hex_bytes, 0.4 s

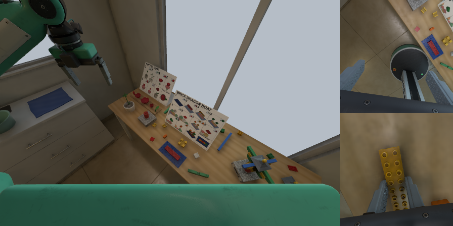R 463 807 -44, 1 100 0, 69 0 72, 31. L -286 248 360, 0 100 0, 100 0 0, 110. Base. Camera 826, 0 77 64, 100 0 0

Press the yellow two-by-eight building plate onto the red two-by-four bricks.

8E37A64CF800800800FFF800800800800800800000800800800
